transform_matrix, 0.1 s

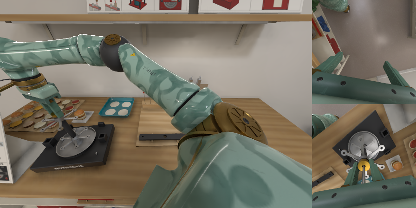R 589 -132 1150, 0 0 -100, 98 22 0, 29. L 450 601 1245, 0 0 -100, -1 100 0, 110. Base. Head -59 38. Camera 96 -74 1431, 40 -68 -61, -86 -51 0
right matrix: -0.218 0.976 0.003 0.589 0.976 0.218 0.005 -0.132 0.004 0.004 -1.000 1.150; gripper: 0.029
left matrix: -1.000 -0.008 -0.002 0.450 -0.008 1.000 0.005 0.601 0.002 0.005 -1.000 1.245; gripper: 0.110
base: 0.000 0.000 0.000
head: -1.033 0.660

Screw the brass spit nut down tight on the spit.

right matrix: 0.086 0.996 0.003 0.589 0.996 -0.086 0.003 -0.131 0.004 0.003 -1.000 1.150; gripper: 0.000
left matrix: -1.000 -0.008 -0.001 0.450 -0.008 1.000 0.004 0.601 0.001 0.004 -1.000 1.245
head: -1.031 0.660
